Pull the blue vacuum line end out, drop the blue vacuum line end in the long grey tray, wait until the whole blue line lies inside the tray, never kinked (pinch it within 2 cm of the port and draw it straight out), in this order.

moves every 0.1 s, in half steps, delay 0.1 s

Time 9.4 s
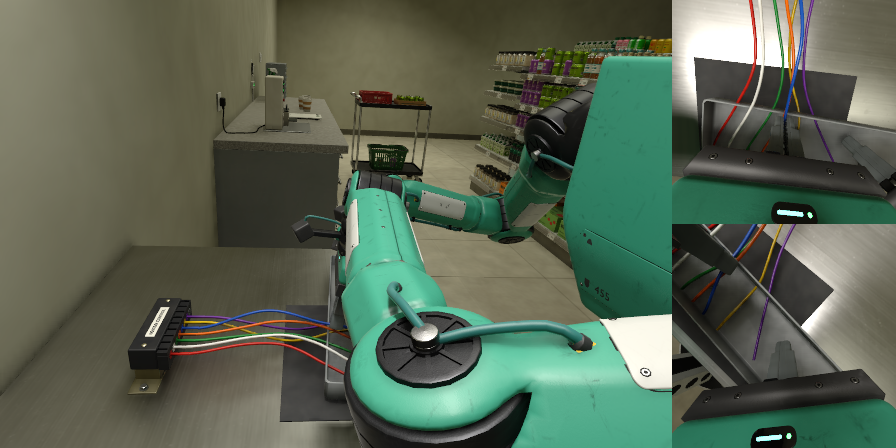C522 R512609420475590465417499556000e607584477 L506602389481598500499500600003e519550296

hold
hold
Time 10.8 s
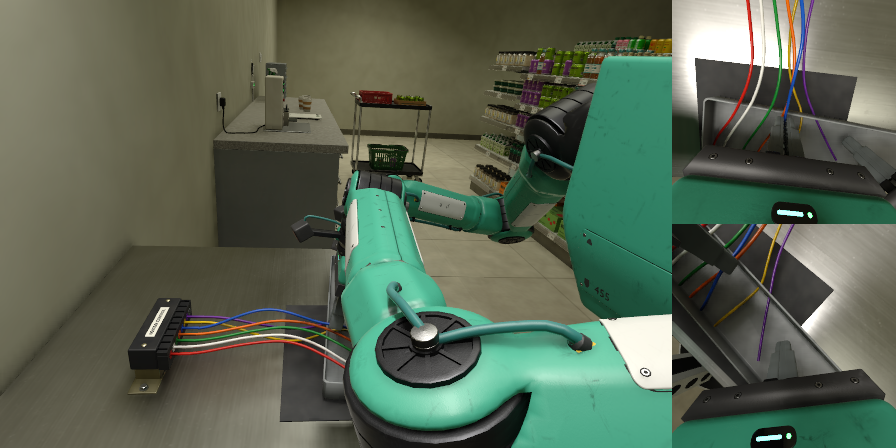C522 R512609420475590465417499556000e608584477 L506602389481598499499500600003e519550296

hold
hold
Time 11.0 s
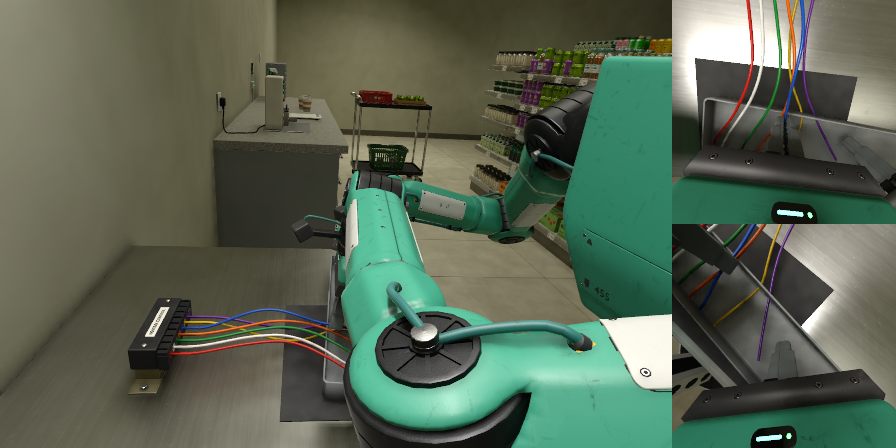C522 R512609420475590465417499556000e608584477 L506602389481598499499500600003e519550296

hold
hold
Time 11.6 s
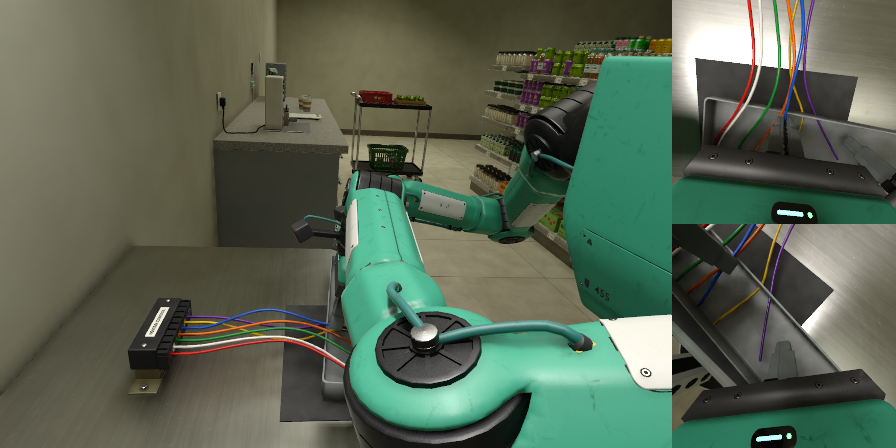C522 R512609420475590465417499556000e608584477 L506602389481598499499501600003e519550296

hold
hold
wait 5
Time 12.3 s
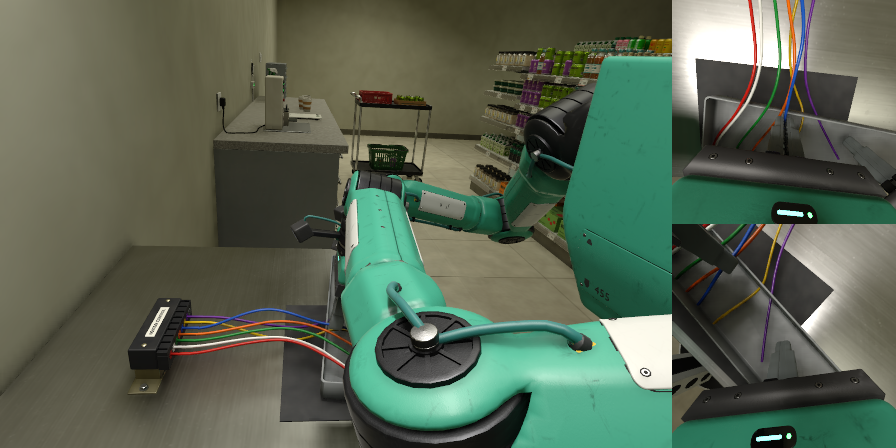C522 R512609420475590465417499556000e608584477 L506602389481598499499501600003e519550296

hold
hold
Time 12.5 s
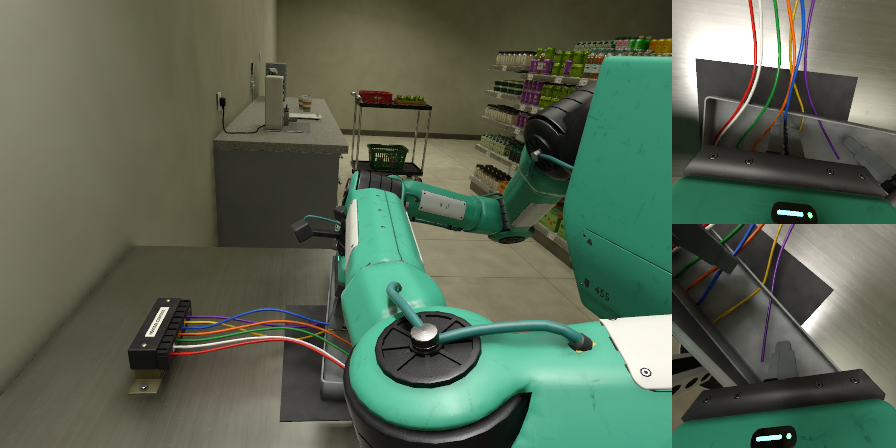C522 R512609420475590465417499556000e608584477 L506602389481598499499501600003e519550296

hold
hold
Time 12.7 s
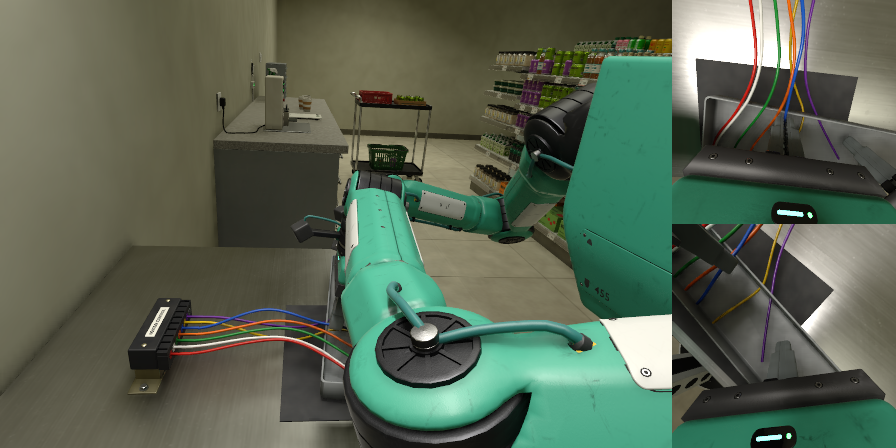C522 R512609420475590465417499556000e608584477 L506602389481598499499501600003e519550296

hold
hold
hold
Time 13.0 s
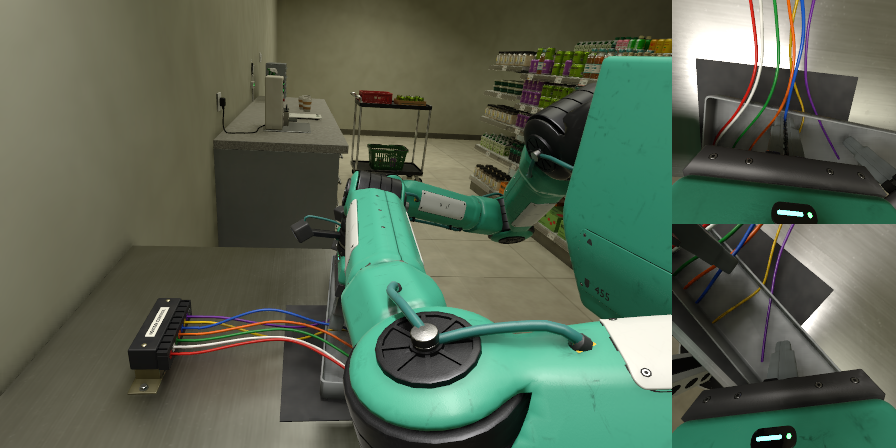C522 R512609420475590465417499556000e608584477 L506602389481598499499501600003e519550296

hold
hold
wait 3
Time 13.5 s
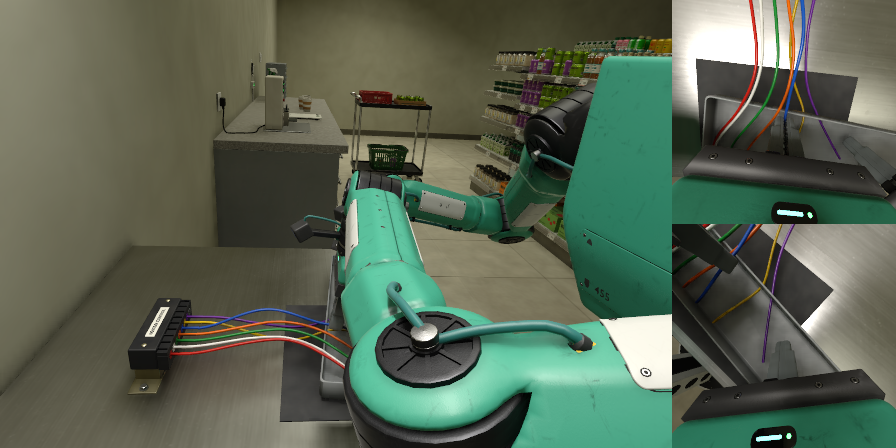C522 R512609420475590465417499556000e608584477 L506602389481598499499501600003e519550296

hold
hold
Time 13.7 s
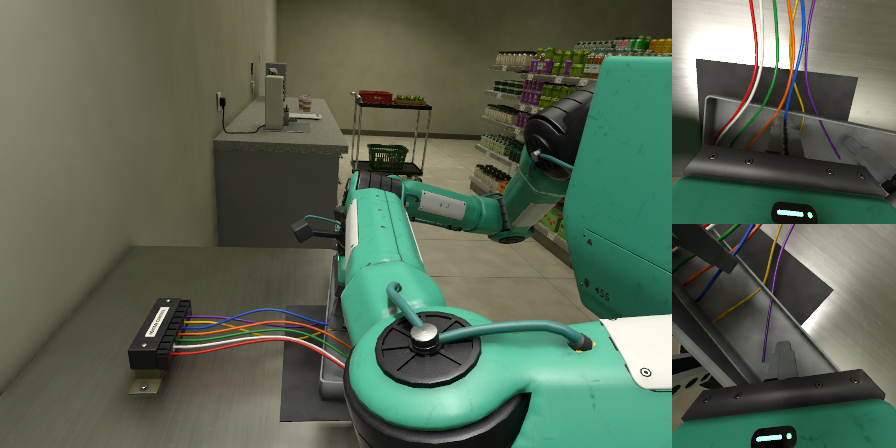C522 R512609420475590465417499556000e608584477 L506602389481598499499501600003e519550296

hold
hold
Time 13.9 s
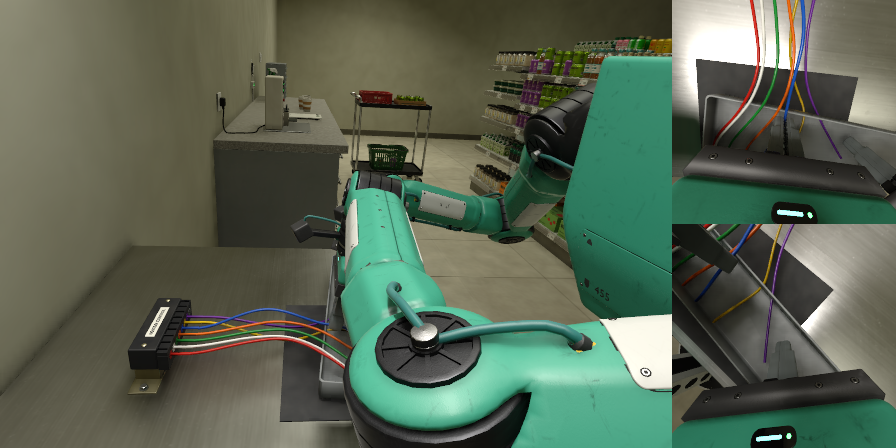C522 R512609420475590465417499556000e608584477 L506602389481598499499501600003e519550296

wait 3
R506510498
L494492500
L498494502
L504494504
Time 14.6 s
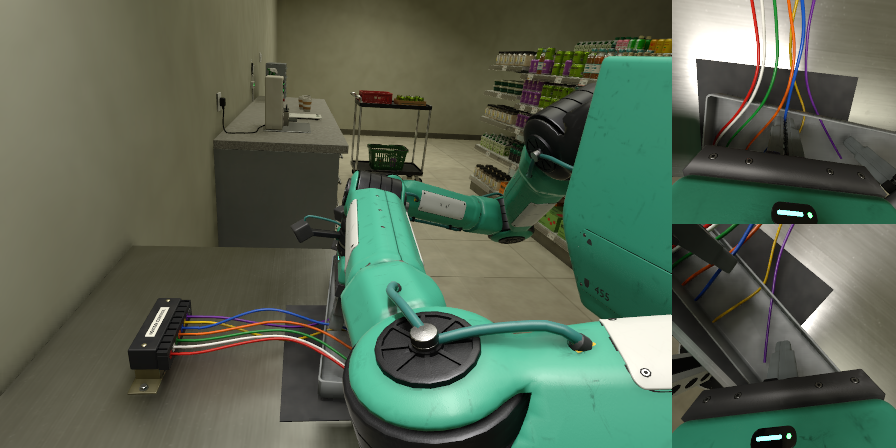C522 R512609421475590465417499556000e608584477 L506602389480598499499501600003e519550296

L508494503
L508496503502498502514
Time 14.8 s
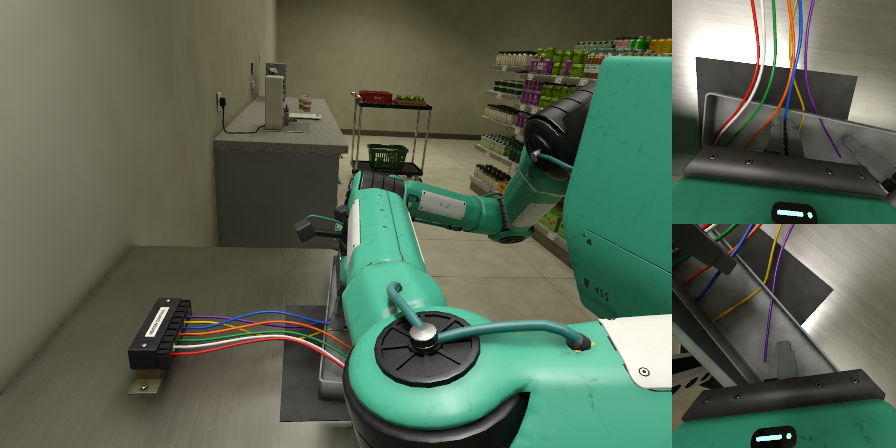C522 R512609421475590465417499556000e608584477 L507602389480598499499500600003e519550297

L504496502500498502509
hold
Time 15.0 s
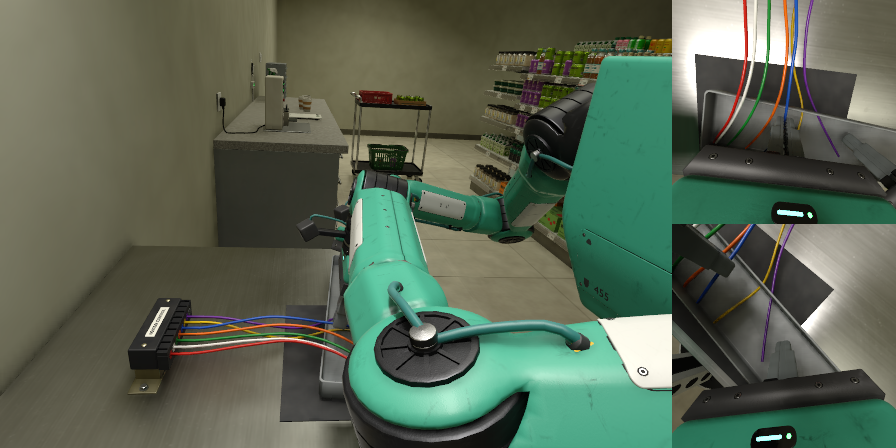C522 R512609421475590465417499556000e608584477 L507602389480598500498500600003e519550297

hold
L500498498
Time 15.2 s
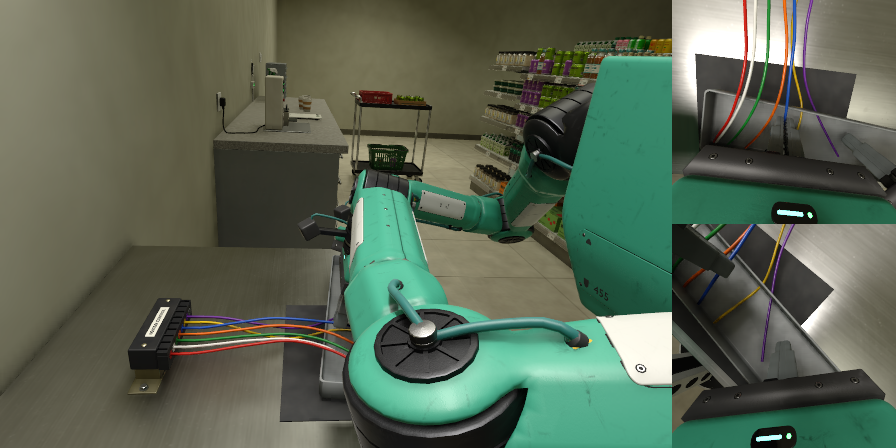C522 R512609421475590465417499556000e608584477 L507602390479598499498500600003e519550297

hold
R506506500 L506496498502500498500
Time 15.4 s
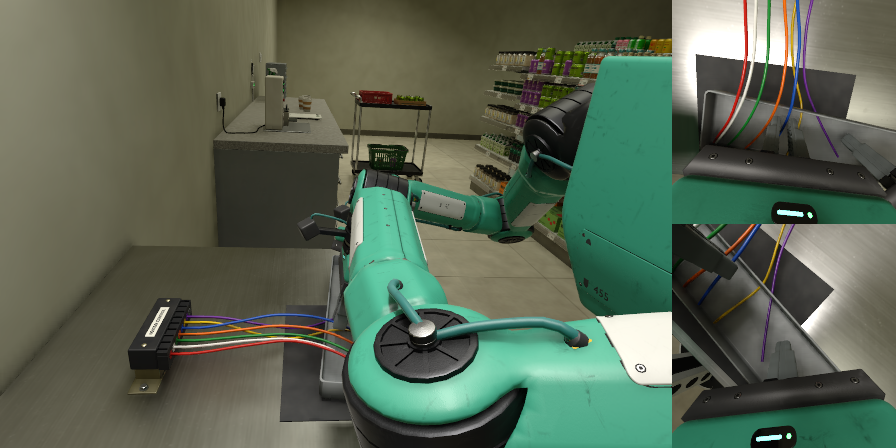C522 R512609420475590465417499556000e608584477 L507601390479598499498500600012e519550297

R510492499 L516490499502500496500
R516480503 L530486498499500492500
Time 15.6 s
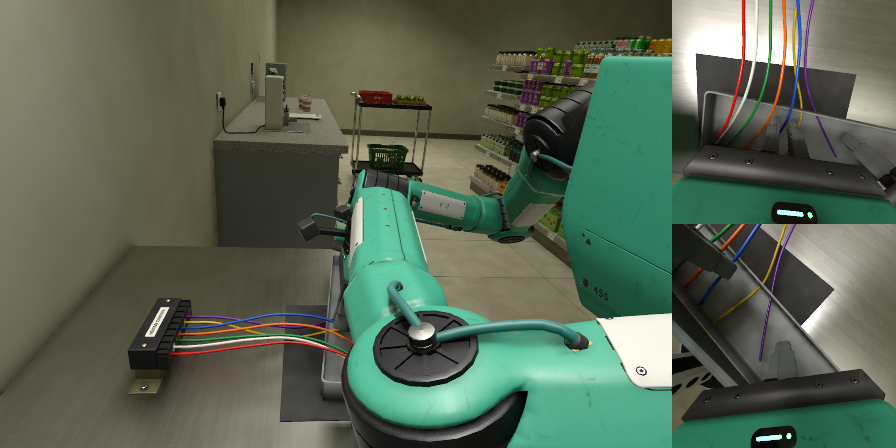C522 R513609421476590465417499556000e608584477 L508601389480598500498500600012e519550297

R523474506 L544486496499500488500
R531478507 L552490496501500484500
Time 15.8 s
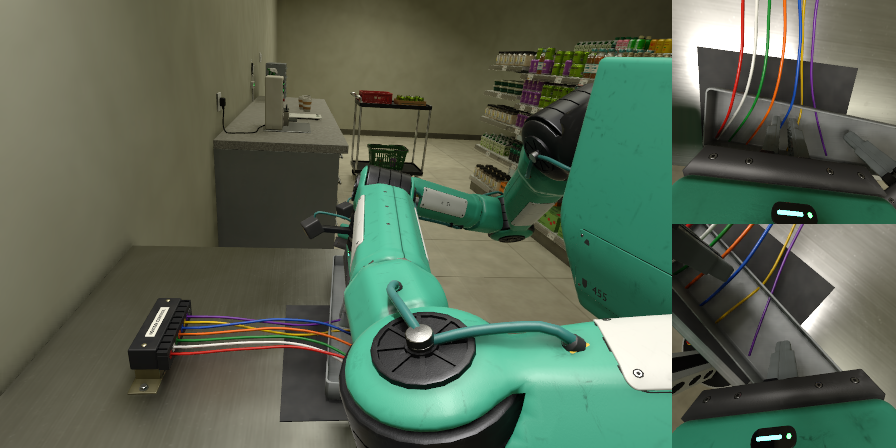C522 R514607421476591465417500556000e608584477 L511600389483599499498500600012e519550297

R533486509 L554498496500500482500
R527492508 L552502498500502482500
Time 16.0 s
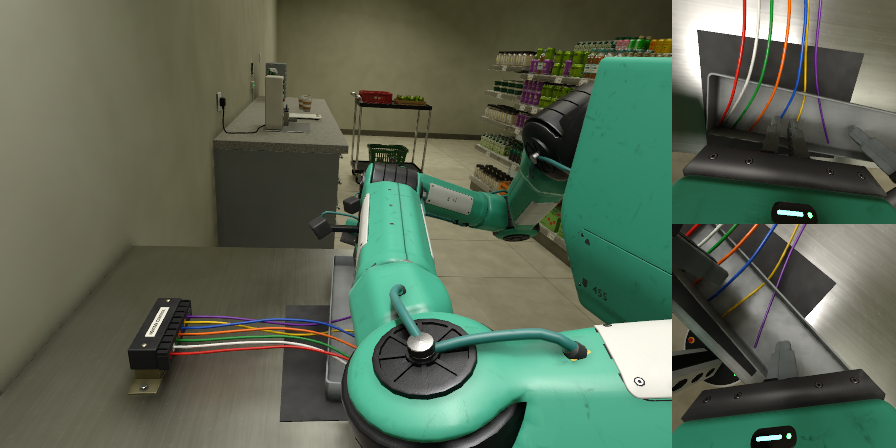C522 R517605422476591465417500556000e611583477 L516599389489599500498500600012e519551296

R514496503 L542504500501500484500
R506498500 L530504500501500488500
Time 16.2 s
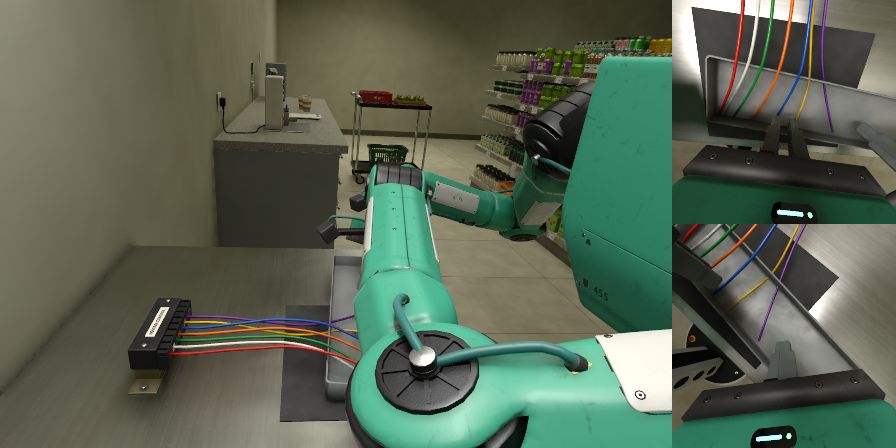C522 R519605423476591465417500556000e615582476 L520599389494600500498500600012e520553296

L516502499
L506500498500500498500
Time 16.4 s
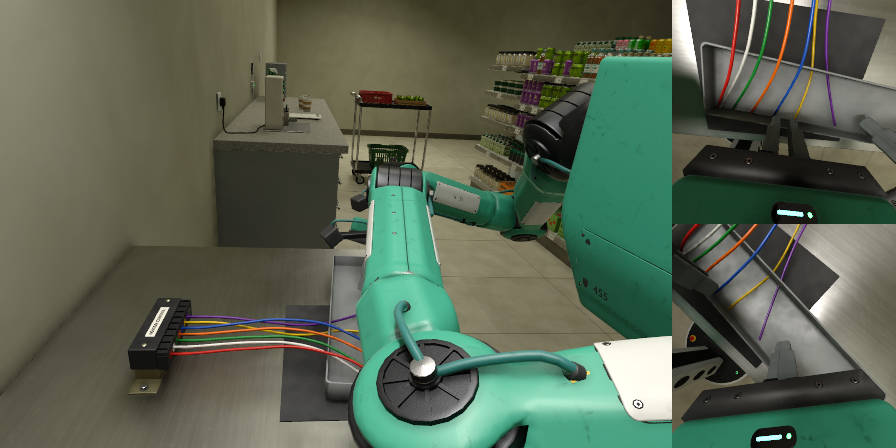C522 R520605423476591465417500556000e615582476 L524600389500600500498500600012e521555297

hold
hold
hold
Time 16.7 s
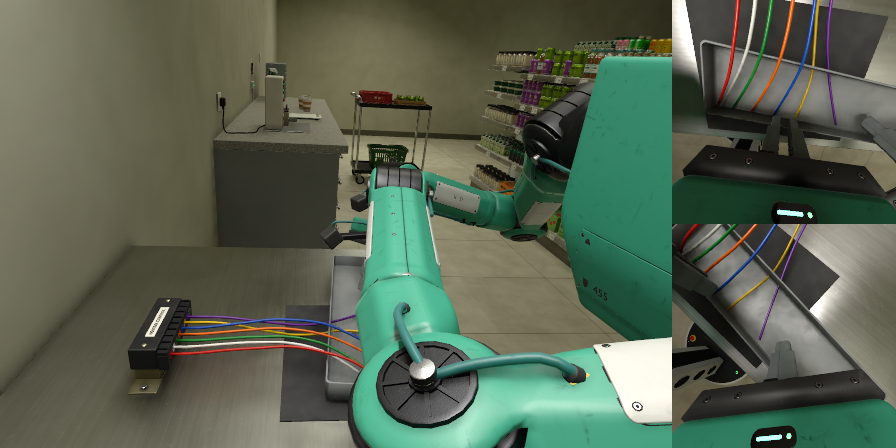C522 R520605423476591465417500556000e615582476 L524600389500600500498500600012e521555297

hold
L504500498
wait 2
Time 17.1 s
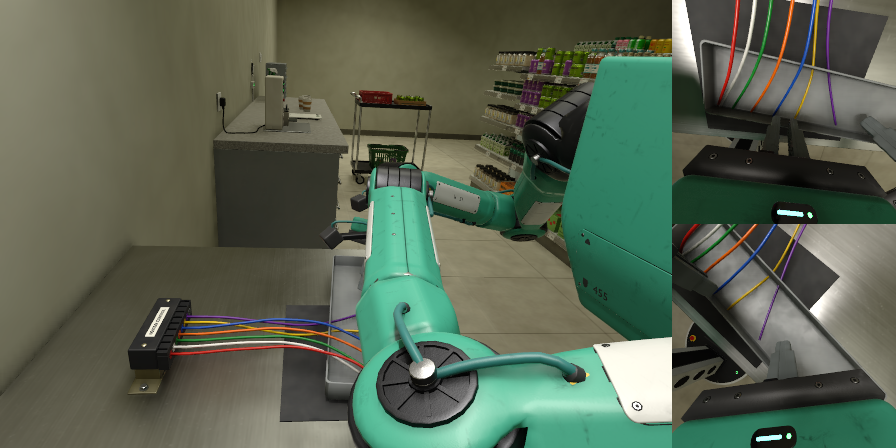C522 R520605423476591465417500556000e615582476 L524600389500600500498500600012e521555297

hold
R502506498 L500500496500506500500
R502514498 L498502494500512500500
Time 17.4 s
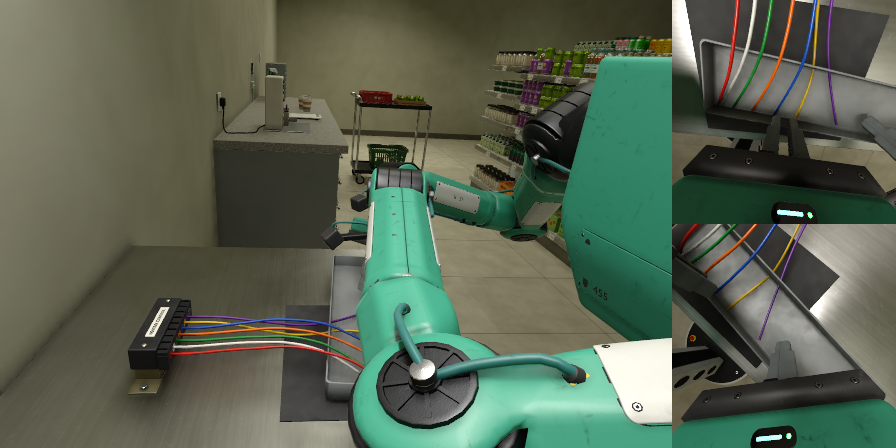C522 R520605423476591465417500556000e615582476 L524600389500600500498500600012e521555297

R502518498 L497504492500516500500
R502516500 L497504492500516500500
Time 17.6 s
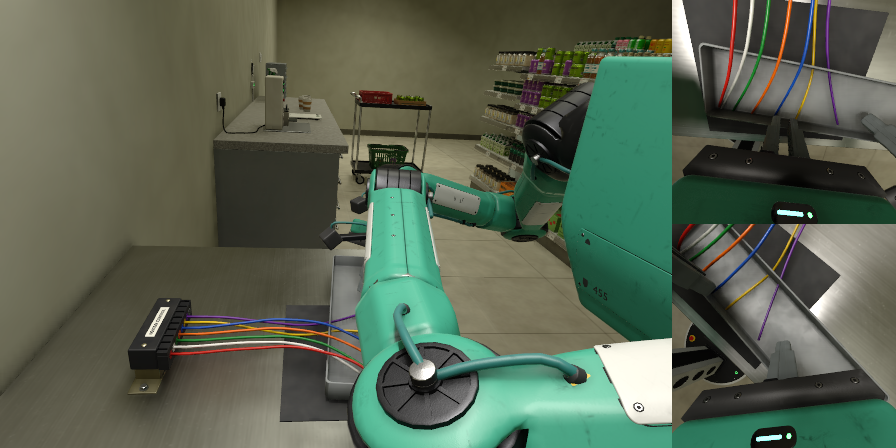C522 R520606423476591465417500556000e616583476 L524601389500600500502500600012e521555296

R502516500 L497506492500516500500
R502514500 L497506492500516500500
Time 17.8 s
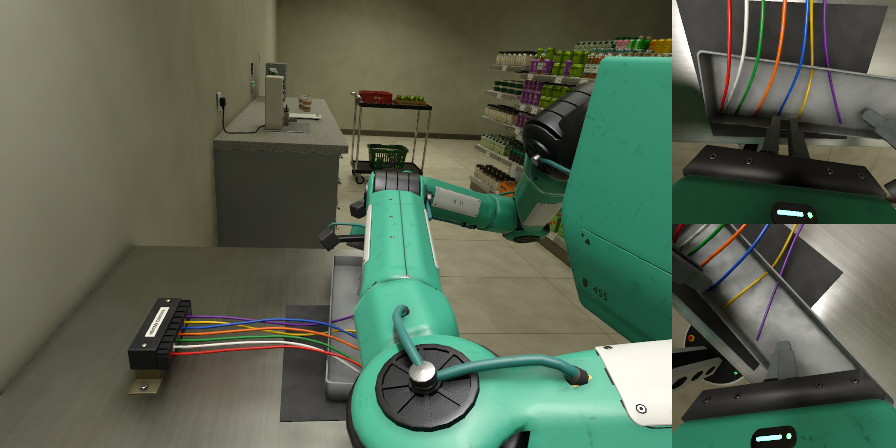C522 R520608423476591465417500556000e616583476 L524601388500600500507500600012e520555295

L497508492500516500500
L498508494500516502500
